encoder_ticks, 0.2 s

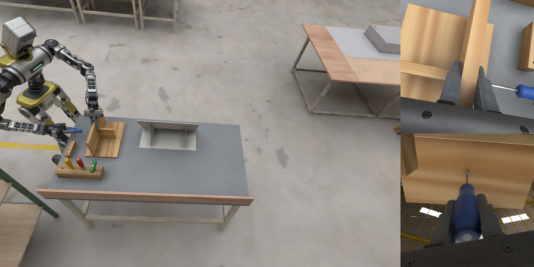R joints -26 29 -12 113 35 11 -32, 412 -199 87, 95 32 2, -30 91 -29, 27. L joints 74 -4 -76 51 -99 57 -22, 566 -151 151, 20 -56 -80, -95 -33 0, 16. Torso joints 421. Base. Camera 1452 -892 1437, -12 60 -79, 94 31 10
1749,2373,1911,3339,2443,2170,1685,27,2893,2003,1182,2624,927,2695,1794,16,421,0,0,2048

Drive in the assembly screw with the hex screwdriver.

1744,2351,1933,3342,2280,2149,1510,0,2886,1999,1176,2617,925,2694,1787,0,421,0,0,2048
